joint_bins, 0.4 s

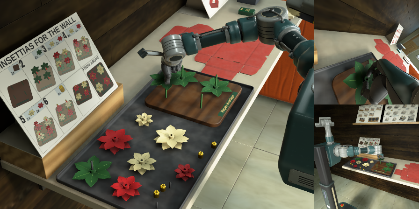R joints 87 53 -102 86 52 -81 101, 619 -360 95, 0 0 -100, 50 -87 0, 5, tips 18 32 107, 18 59 108, 7 45 62, -10 43 56, -22 41 51. Torso joints 732. Base. Camera 32 806 955, 38 -71 -60, -88 -47 -1

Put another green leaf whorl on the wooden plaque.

126 127 128 128 128 127 132 0 128 128 128 128 128 128 128 128 128 128 128 128 128 128 128 128 128 128 128
